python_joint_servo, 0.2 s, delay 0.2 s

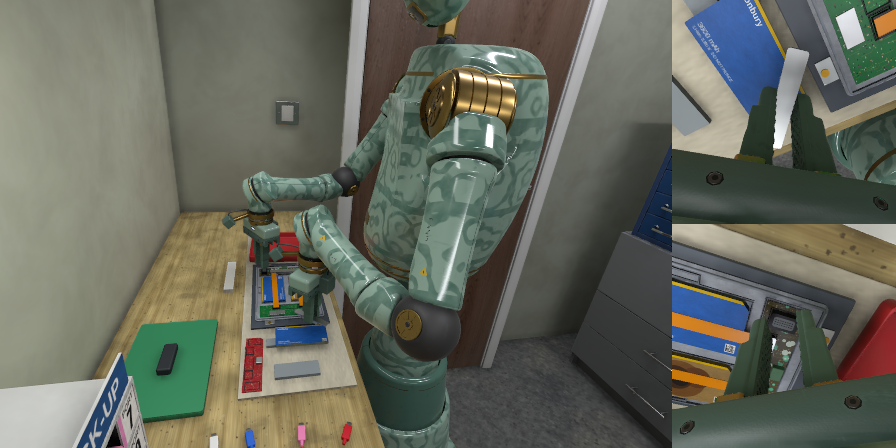R joints 31 5 -45 83 67 -123 43, 418 -56 55, 0 1 -100, 70 -72 0, 21. L joints 9 33 -47 124 72 -126 72, 258 162 59, 1 0 -100, -47 -88 0, 13. Torso joints 475. Base. Camera 215 784 549, 1 -92 -40, -100 -3 6
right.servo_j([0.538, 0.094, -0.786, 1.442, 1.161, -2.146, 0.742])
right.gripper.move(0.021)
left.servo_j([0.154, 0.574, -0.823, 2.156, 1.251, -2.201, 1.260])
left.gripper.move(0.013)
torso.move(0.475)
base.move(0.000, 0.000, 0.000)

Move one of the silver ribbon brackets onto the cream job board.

right.servo_j([0.372, 0.084, -0.710, 1.626, 1.123, -2.291, 1.326])
left.servo_j([0.030, 0.896, -0.874, 2.277, 1.097, -1.842, 0.485])
left.gripper.move(0.008)
